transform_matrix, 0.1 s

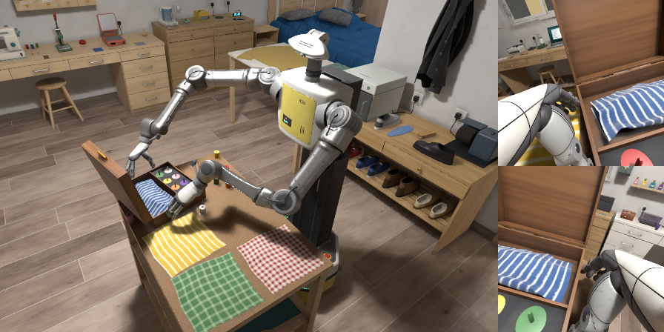R 735 -387 55, -4 37 -93, 100 10 0, 103, tips 9 -7 133, 25 112 135, 7 113 135, -12 113 132. L 681 -74 53, 12 -35 -93, -95 -31 -1, 104, tips 9 11 133, 24 -114 134, 7 -112 135, -11 -113 131. Base. Camera 1033 959 1054, -46 -66 -59, -83 55 2
right matrix: -0.088 0.995 -0.037 0.735 0.924 0.095 0.370 -0.387 0.371 -0.001 -0.928 0.055; gripper: 0.103; thumb: 0.009 -0.007 0.133; index: 0.025 0.112 0.135; middle: 0.007 0.113 0.135; ring: -0.012 0.113 0.132
left matrix: 0.287 -0.950 0.121 0.681 -0.883 -0.311 -0.351 -0.074 0.371 -0.006 -0.928 0.053; gripper: 0.104; thumb: 0.009 0.011 0.133; index: 0.024 -0.114 0.134; middle: 0.007 -0.112 0.135; ring: -0.011 -0.113 0.131
base: 0.000 0.000 0.000

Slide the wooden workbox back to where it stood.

right matrix: -0.081 0.996 -0.038 0.736 0.922 0.089 0.376 -0.383 0.378 -0.005 -0.926 0.054; gripper: 0.102; thumb: 0.009 -0.006 0.133; index: 0.027 0.112 0.135
left matrix: 0.259 -0.959 0.112 0.679 -0.889 -0.282 -0.360 -0.081 0.377 -0.006 -0.926 0.054; gripper: 0.091; thumb: 0.009 0.010 0.133; index: 0.031 -0.097 0.138; middle: 0.006 -0.113 0.135
